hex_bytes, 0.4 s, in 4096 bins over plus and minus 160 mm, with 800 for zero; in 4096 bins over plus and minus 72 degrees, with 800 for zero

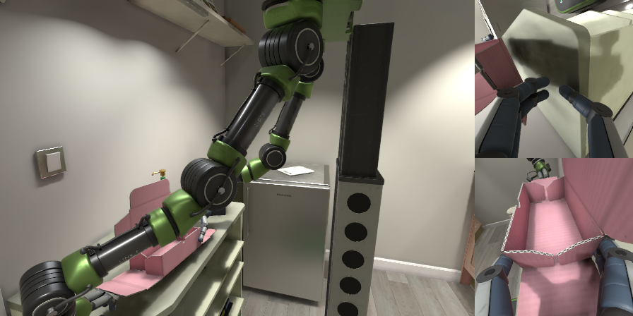R -186 475 854, -37 42 -83, -90 8 44, 118, tips 0 -69 147, 12 65 149, -12 67 149. L -327 509 545, 15 57 81, -43 77 -47, 14, tips 0 16 146, 12 -15 147, -12 -14 147. Base. Camera 540, 0 23 97, 100 0 0

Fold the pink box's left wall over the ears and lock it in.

6F18198817F879F7FF2CF8008008008008108028008008007D569782277A8127EBE2E800800800800800800800800800800800800
